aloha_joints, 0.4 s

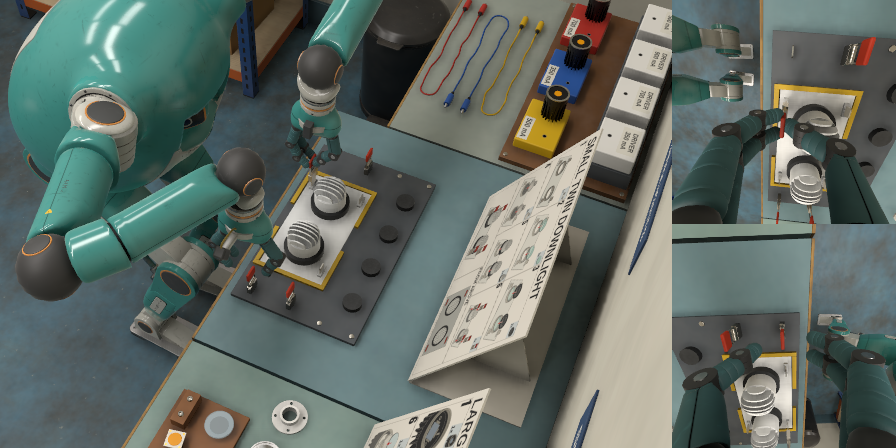R joints 117 99 -62 129 -69 96 59, 401 -282 81, -1 -1 -100, -100 -2 1, 49, tips 0 -33 145, 12 32 146, -12 33 147. L joints 152 43 -93 107 -60 78 92, 399 -32 80, -6 0 -100, 100 3 -6, 0, tips 0 7 144, 12 -8 146, -12 -9 146. Torso joints 266. Base. Camera 878 -997 1347, -24 54 -81, 90 43 2
[2.647, 0.749, -1.618, 1.868, -1.044, 1.355, 1.602, 0.00, 0.000, 0.007, 0.144, 0.012, -0.008, 0.146, -0.012, -0.009, 0.146, 2.045, 1.732, -1.084, 2.256, -1.203, 1.669, 1.026, 0.39, 0.000, -0.033, 0.145, 0.012, 0.032, 0.146, -0.012, 0.033, 0.147, 0.266, 0.000, 0.000, 0.000]

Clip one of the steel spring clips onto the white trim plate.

[2.633, 0.745, -1.628, 1.866, -1.052, 1.346, 1.610, 0.00, 0.000, -0.018, 0.128, 0.012, 0.013, 0.135, -0.012, 0.011, 0.135, 2.045, 1.732, -1.085, 2.256, -1.203, 1.669, 1.026, 0.15, 0.000, -0.019, 0.145, 0.012, 0.019, 0.146, -0.012, 0.019, 0.147, 0.266, 0.000, 0.000, 0.000]
